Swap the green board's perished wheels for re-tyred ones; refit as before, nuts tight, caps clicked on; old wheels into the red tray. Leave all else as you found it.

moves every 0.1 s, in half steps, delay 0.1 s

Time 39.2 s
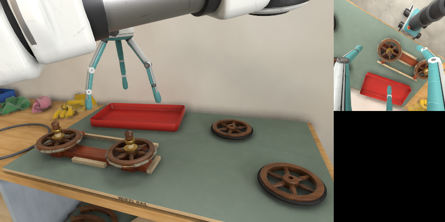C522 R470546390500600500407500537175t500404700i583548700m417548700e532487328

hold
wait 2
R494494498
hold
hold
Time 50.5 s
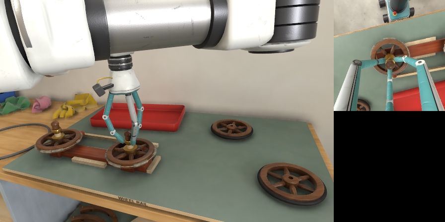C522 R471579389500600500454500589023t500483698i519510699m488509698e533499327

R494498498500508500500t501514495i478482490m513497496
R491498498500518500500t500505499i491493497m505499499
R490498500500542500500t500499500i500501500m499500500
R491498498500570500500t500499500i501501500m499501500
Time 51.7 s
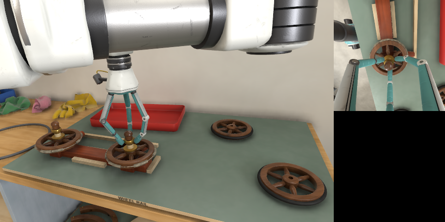C522 R470579389500600500589501546034t500477698i522512700m483512698e533500328

R496498499501638498500
R496496499501636498500
R496496499500636500500m501499500
R497498498500636500500
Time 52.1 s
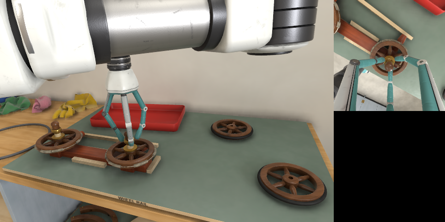C522 R470579389500600500592500462034t500478698i522512700m482514698e533500328

R498498499500638500500m501498500e502500491
R497498500500638500500m501497500
R497498500500636500500
R497500498500636500500e502500494
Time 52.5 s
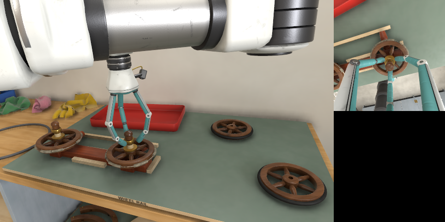C522 R470579389500600500530500405034t500478698i522512700m482513699e533500328

R498498499500636500500m502498500
R497496500500638500500
R497496500498638499500
R498498499498636499500e500502497
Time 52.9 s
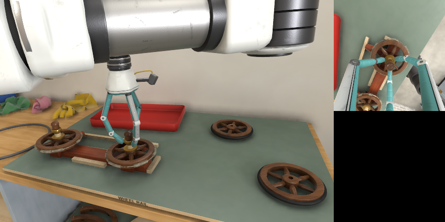C522 R469579389500600500447500415033t500478698i522512700m483511699e533500327

R498498499498636499500
R497498498500636500500
R497500498500636500500e502500494
R498498499500634500500m500501500
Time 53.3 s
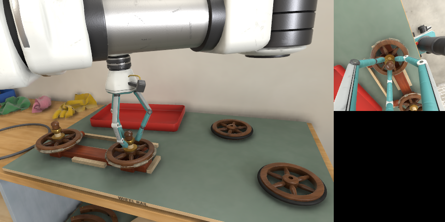C522 R470579389500600500401500486032t500478698i522512700m484511699e533501328

R497496500500616500500
R496496499500592500500
R497498498500556500500t500499501m496501500
Rt500498501m495501500
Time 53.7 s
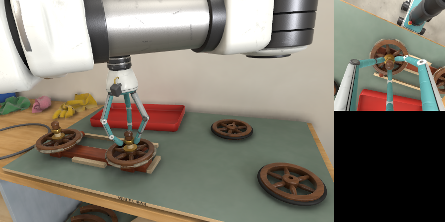C522 R470579389500600500416500555033t500477699i522512700m483512699e533501328

Rt500498501m496501501
Rm498501501
Rt500499500
Rm499500500
hold
hold
R498498499
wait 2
R498498499500496500500t500505500i495498500m504497500
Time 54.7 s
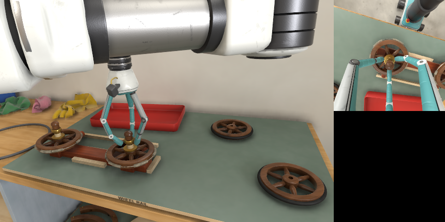C522 R470579389500600500418500557038t500475699i522512700m478513700e533501327

R497498500500492500500
R497498500500482500500t500505500m505497500
R496498499501470498500t500505500i500500499m505498500
R497498498501450498500t500501499i497498499m502499499
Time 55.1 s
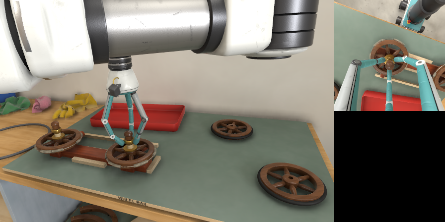C522 R470579389499600500414500551029t500480699i519511700m483510700e533501327

R497498498500428500500t500505498i492494497m506497497e501494496
R497498500500402500500t500506498i490494497m508496497
R497496500500382500500t500507498i490493497m510496497
R498496499501370498500t500508498i489492497m511495497
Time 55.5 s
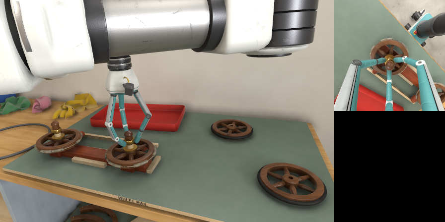C522 R470579389500600500400500503025t500482699i517511699m484509699e533501328

R498496499501366498500e503498492
R498496499501364498500t500508498i488491496m512494496
R498496499500364500500m513494495
R498498499500366500500t500509497i487490495m515493495e502498491
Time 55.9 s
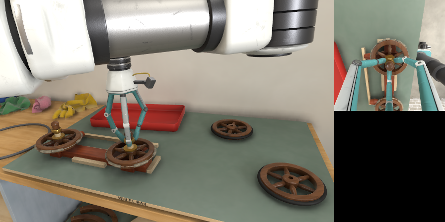C522 R470579389500600500431500427024t500482699i516511699m484509699e533500328

R498498499500366500500t500510497i486489495m517492494
R498496499501366498500t500511496i485488494m518492493
R497498498501366498500
R498496499500366500500e502498494
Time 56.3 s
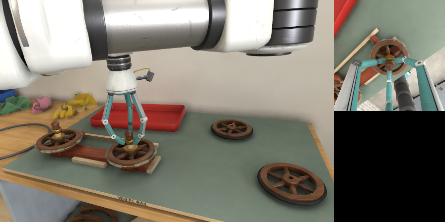C522 R470579389500600500509500400024t500482698i516511699m484508699e533500327

R498496499500364500500i486489494m518493494
R498496499500364500500
R498496499500364500500
R498496499500366500500e503496492
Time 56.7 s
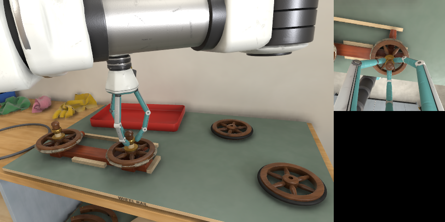C522 R470579389500600500582500442024t500482698i516510699m484508699e533500327

R497496500500366500500
R497496500502366501500
R497496500502366501500
R497496500500366500500e502500494
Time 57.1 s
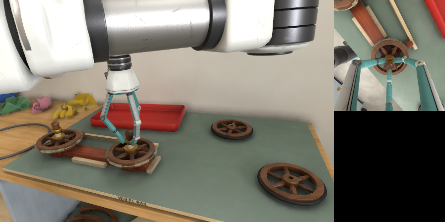C522 R470579389500600500597500523024t500482698i516510699m484509699e533500327

R497496500500364500500
R496496502500364500500
R496496499500366500500e502498494
R496496499500366500500
